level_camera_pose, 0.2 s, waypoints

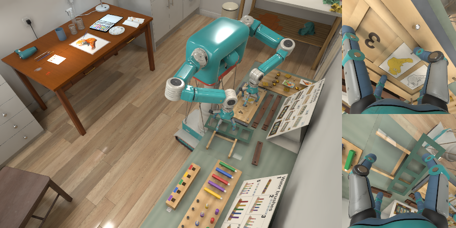R 267 1084 829, -1 100 0, 68 1 73, 118, tips 0 -66 123, 67 0 123, 0 66 123, -66 0 123. L 514 1219 1153, 0 100 0, -83 0 56, 84, tips 0 47 123, 96 0 109, 0 -50 123, -92 0 112. Base. Camera 1246, -3 77 64, 100 4 0
R567771457499600500568501573118t500500500i500500500m500500500r500500500 L628805538500600500417500556084t500500500i500500500m500500500r500500500 B500500500

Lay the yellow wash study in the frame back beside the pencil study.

Ri499500500r501500500 L628805538500600501417499556086m500499501r497500497
